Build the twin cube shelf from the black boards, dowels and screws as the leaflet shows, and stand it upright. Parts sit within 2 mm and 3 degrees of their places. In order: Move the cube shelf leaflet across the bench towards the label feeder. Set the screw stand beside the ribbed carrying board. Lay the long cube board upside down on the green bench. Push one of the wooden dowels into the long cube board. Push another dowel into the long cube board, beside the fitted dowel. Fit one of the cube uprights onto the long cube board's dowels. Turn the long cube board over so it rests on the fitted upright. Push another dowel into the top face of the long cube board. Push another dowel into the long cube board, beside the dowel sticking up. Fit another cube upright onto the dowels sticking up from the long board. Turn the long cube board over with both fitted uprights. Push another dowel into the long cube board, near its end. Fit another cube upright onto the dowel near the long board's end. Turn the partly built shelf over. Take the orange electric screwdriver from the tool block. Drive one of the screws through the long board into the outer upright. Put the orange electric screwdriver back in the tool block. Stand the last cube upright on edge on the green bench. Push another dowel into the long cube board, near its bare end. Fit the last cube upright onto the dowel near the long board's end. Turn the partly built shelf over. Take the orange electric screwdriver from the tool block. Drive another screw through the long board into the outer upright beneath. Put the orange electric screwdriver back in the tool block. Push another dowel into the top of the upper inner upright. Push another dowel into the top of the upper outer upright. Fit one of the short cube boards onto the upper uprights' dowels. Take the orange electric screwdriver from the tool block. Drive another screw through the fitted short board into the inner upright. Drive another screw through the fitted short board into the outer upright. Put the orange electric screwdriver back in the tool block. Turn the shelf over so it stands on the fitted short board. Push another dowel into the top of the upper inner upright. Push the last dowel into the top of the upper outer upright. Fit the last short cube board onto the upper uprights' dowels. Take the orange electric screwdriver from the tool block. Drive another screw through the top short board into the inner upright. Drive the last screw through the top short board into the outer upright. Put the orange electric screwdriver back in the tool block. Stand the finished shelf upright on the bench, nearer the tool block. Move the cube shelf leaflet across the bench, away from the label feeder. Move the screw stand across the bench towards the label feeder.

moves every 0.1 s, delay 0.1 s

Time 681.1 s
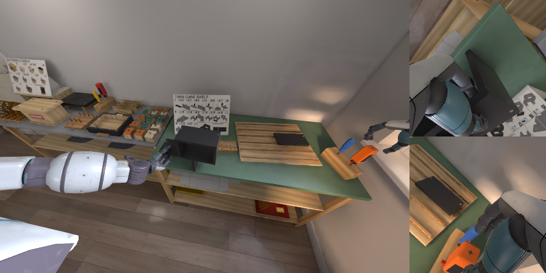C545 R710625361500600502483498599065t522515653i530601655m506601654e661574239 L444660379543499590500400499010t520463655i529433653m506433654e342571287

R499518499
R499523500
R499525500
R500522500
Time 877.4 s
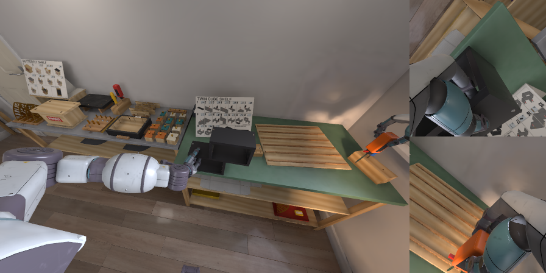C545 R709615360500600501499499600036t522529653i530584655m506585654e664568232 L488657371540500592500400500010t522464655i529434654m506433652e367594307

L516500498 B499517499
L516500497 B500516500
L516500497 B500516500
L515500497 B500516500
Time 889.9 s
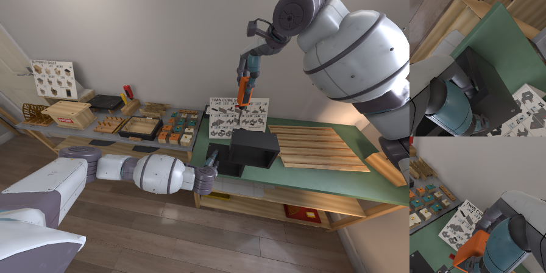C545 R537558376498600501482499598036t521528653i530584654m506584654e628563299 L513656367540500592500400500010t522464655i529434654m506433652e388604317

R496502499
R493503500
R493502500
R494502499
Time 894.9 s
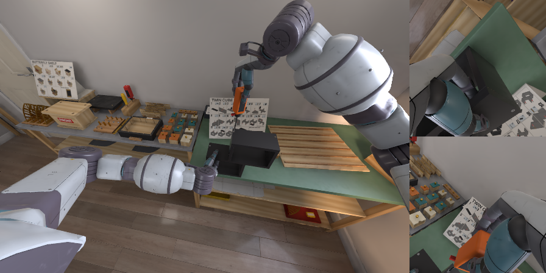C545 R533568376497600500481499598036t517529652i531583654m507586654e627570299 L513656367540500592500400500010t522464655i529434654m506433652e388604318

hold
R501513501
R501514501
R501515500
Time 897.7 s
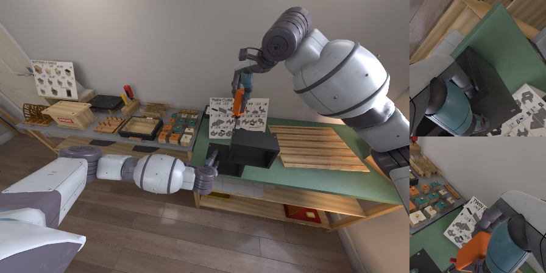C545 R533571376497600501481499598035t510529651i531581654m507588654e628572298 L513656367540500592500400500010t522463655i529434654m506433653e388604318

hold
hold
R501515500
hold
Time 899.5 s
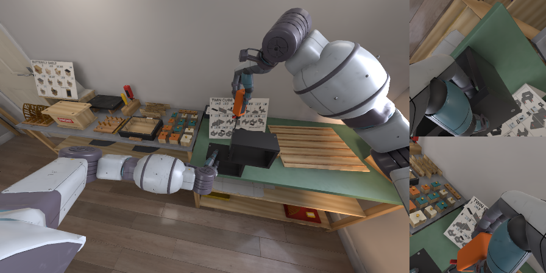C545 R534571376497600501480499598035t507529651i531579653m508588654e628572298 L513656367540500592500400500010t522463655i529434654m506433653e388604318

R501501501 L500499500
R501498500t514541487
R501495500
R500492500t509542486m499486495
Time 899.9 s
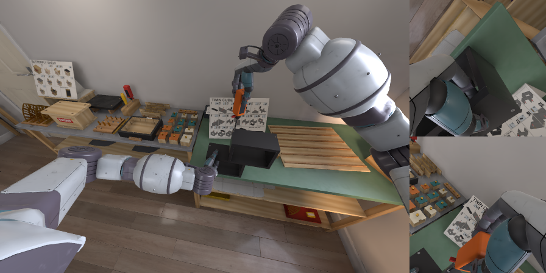C545 R534570375497600500482500598036t514528652i531581654m507586654e627571298 L513656367540500592500400500010t522463655i529433654m506433653e388604317

R500490500e500491502
R499487499t507542486
R500485499
R499481500t506542486
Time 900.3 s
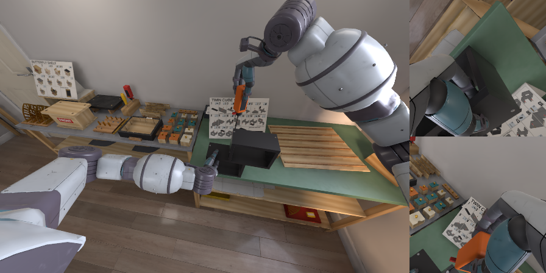C545 R534565375497600500482500598036t513528652i530581654m506586654e627568299 L513656367540500592500400500010t522463655i529433654m506433653e388604317

R500480500
R500486500
Rt506541487
hold
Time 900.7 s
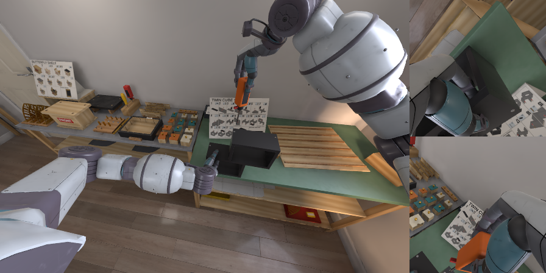C545 R534559376497600500482500598036t511528652i530581654m506587654e626564301 L513656367540500592500400500010t522463655i529433654m506433653e388604317

hold
hold
Rt506541487m501485495
R499501500
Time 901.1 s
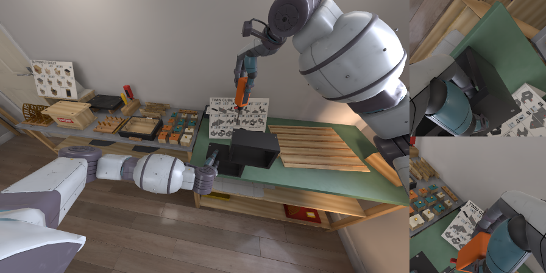C545 R534559376497600499482500598035t510528652i530581654m506587655e626564301 L513656367540500592500400500010t522463655i529433654m506433653e388604317

R499502500 L499501498
hold
hold
hold
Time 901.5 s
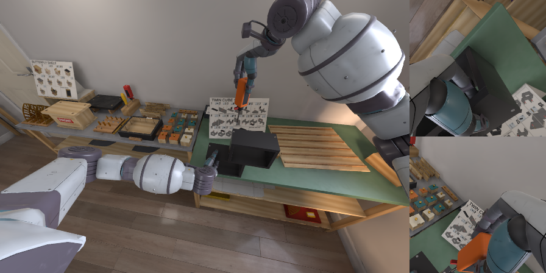C545 R534560376497600499482500598035t507528651i530579654m507588655e626564301 L513656367540500592500400500010t522463655i529433654m506433653e388604317

R501495499
R502490500
R508487502
R516490504
R528497506
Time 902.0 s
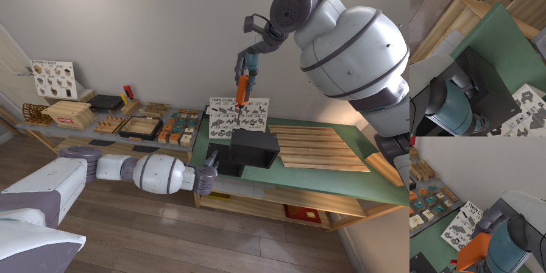C545 R535556376497600499482500598035t507528651i530579654m507588655e626563301 L513656367540500592500400500010t522463655i529433654m506433653e388604317

R537506509
R543515510
R544521510
R542526510501500500500e523512472
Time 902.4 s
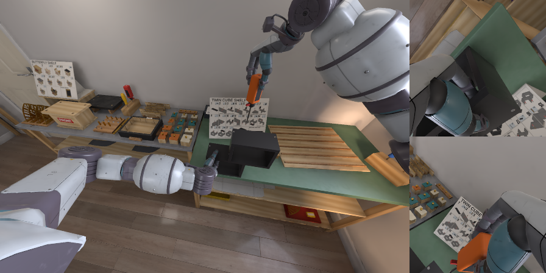C545 R548558380497600499482500598035t507528651i530579654m507588655e632564295 L513656367540500592500400500010t522463655i529433654m506433653e388604317

R541529511t508540487i499477491
R540532510
R538534509
R537537509
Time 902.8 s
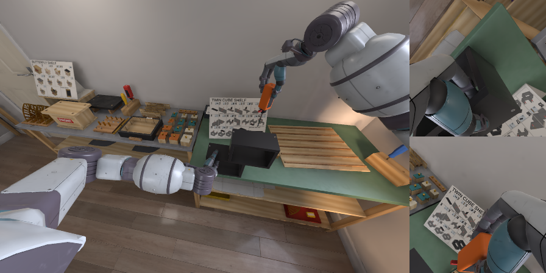C545 R565570384497600500482500598035t506529651i530579654m507588655e641570284 L513656367540500592500400500010t522463655i529433654m506433653e388604317

R536538509
R536538509
R535538508501500500500
R535538508
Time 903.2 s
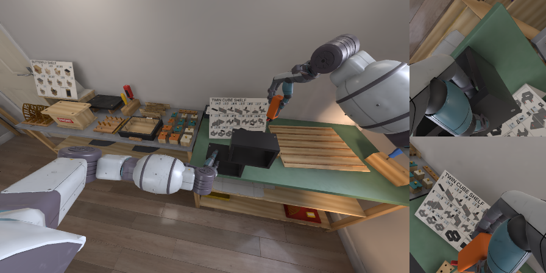C545 R581586388497600500482500598035t505529651i530579654m507588655e645576274 L513656367540500592500400500010t522463655i529433654m506433653e388604317

R536538508e508508481
R537538509
R537537509
R537536509
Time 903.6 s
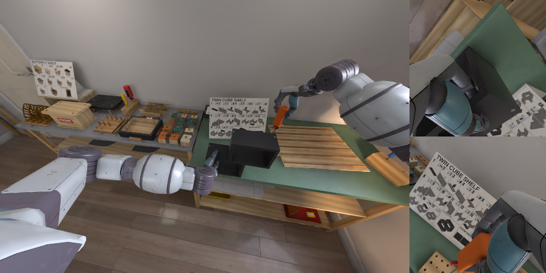C545 R597604393497600500482499598034t505529651i530579654m507588655e649582265 L513656367540500592500400500010t522463655i529433654m506433653e388604317

R537534509501500499500
R532533508
R525531506t515538489m500483495
R516524503
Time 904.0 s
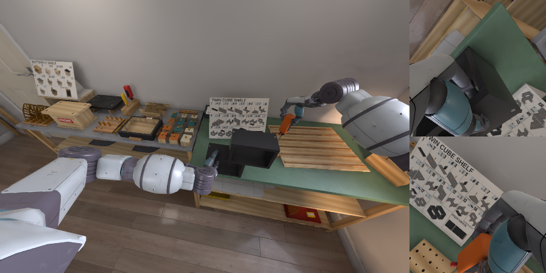C545 R610617396497600501482499598033t501530650i530578653m507588655e649584263 L513656367540500592500400500010t522463655i529434654m506433653e388604317

R509517502
R503509501t516539489
R500505500
hold
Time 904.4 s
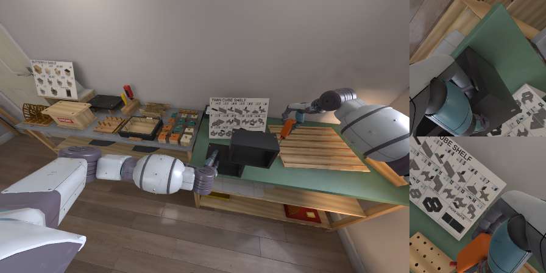C545 R615625397497600501482498598033t502530650i530578653m508587655e649587261 L513656367540500592500400500010t522463655i529433654m506433653e388604317

R500499499
hold
hold
Rt516540488
hold
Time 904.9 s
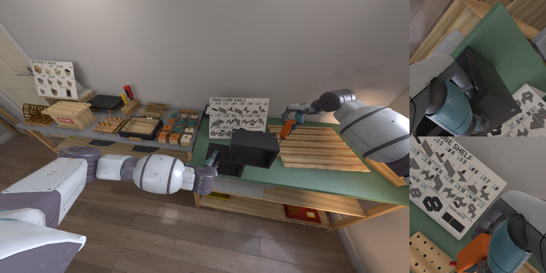C545 R615626397497600501482498598033t503529650i530578653m508587655e649587261 L513656367540500592500400500010t522463655i529433654m506433653e388604317

R500498500
R500497500
Rt517540488m499484494
hold
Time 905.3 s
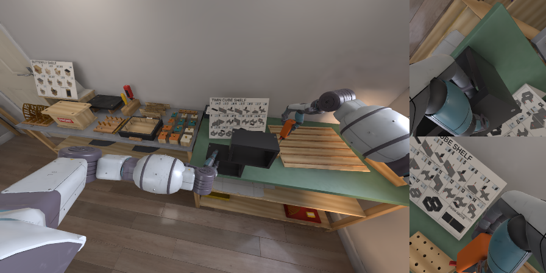C545 R615625397497600501482498598033t504529650i530579653m508587655e649587261 L513656367540500592500400500010t522463655i529434654m506433653e388604317

hold
R499502499501500500500
R499506499502500499500
R499509499
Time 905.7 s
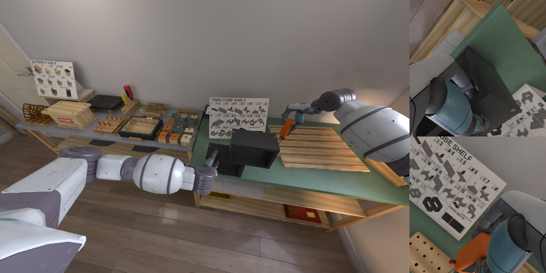C545 R615626397498600502482498598034t506529651i531579654m507587655e649588261 L513656367540500592500400500010t522463655i529434654m506433653e388604317

R499509499502500498500
R499509499
R499508499e501500497
R500505500
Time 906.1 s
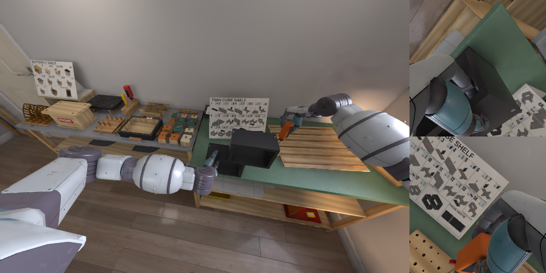C545 R615630397499600504482496598034t506529651i531579654m507587655e649589259 L513656367540500592500400500010t522463655i529434654m506433653e388604317

R500503500
R500504499
R500505499
R501506500500500500500
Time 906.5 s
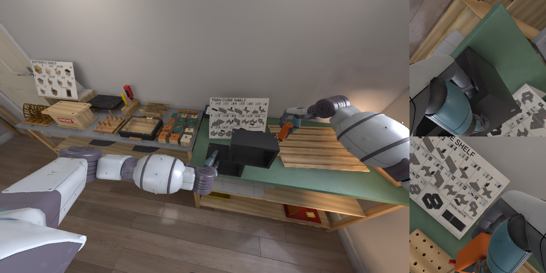C545 R615631397499600504482496598034t506529651i531579654m507587655e649589260 L513657367540500592500400500010t522463655i529433654m506433653e388604318

R501507500
hold
R500507499
hold
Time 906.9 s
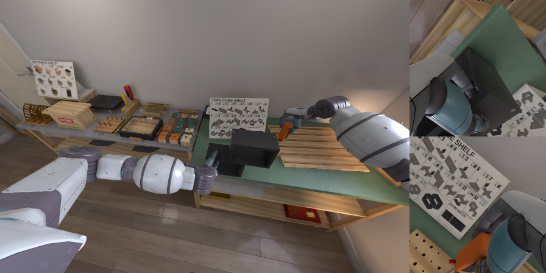C545 R615631398499600505482495598034t506529651i531579653m507586655e649589260 L513657367540500592500400500010t522463655i529434654m506433653e388604318

hold
R501507500
hold
hold
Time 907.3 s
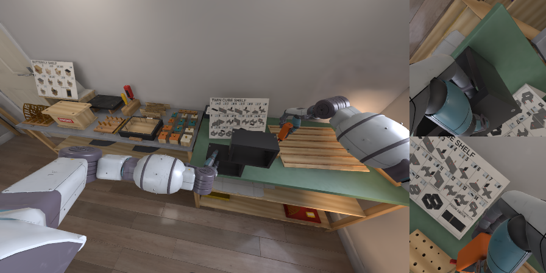C545 R615631398500600505482495598034t506529651i530579653m507586654e649589260 L513657367540500592500400500010t522463655i529434654m506433653e388604318

hold
R501504500
R500491501
R499486500
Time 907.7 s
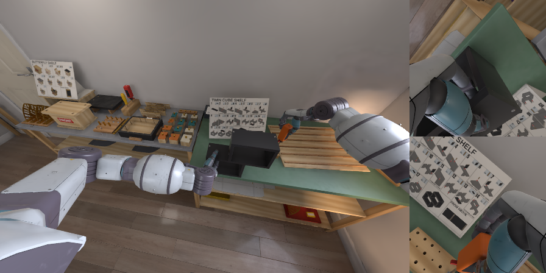C545 R615633397500600504482496598034t506528651i530579654m507586654e649590259 L513656366540500592500400500010t522464655i529434654m506433652e388604317

R499482500
R500483499
R501483500
R501480500
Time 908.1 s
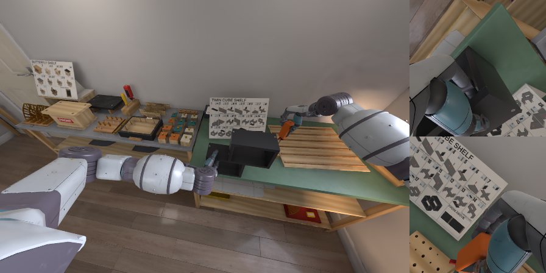C545 R615627397500600505482495598034t507528651i530579654m507586655e649588260 L513656367540500592500400500010t522463655i529434654m506433652e388604317

R500475500
R499476499
R499480499
R500489499
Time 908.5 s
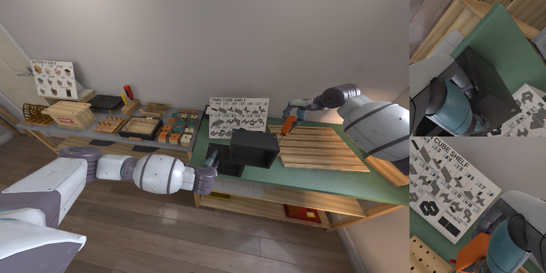C545 R615618397499600505482495598034t507528651i530579654m507586655e650585261 L513656367540500592500400500010t522463655i529434654m506433653e388604317

hold
hold
R500499500
R500499500
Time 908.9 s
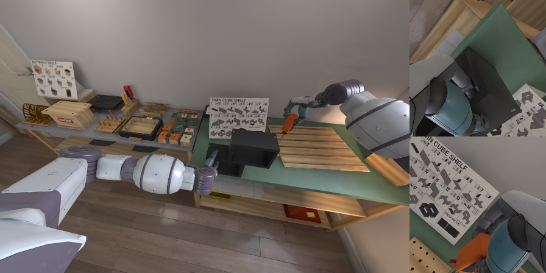C545 R615616397499600504482496598034t507528651i530579654m507586655e650584261 L513656367540500592500400500010t522463655i529434654m506433653e388604317

R500502500
R500506500
R500512500
R500516500
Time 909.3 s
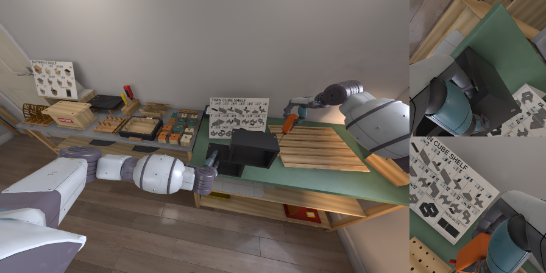C545 R615617397499600504482496598034t507528651i530579654m507586655e650585261 L513656367540500592500400500010t522463655i529434654m506433653e388604317

R500518500
R500516500e500503497
R500511499
R500504499
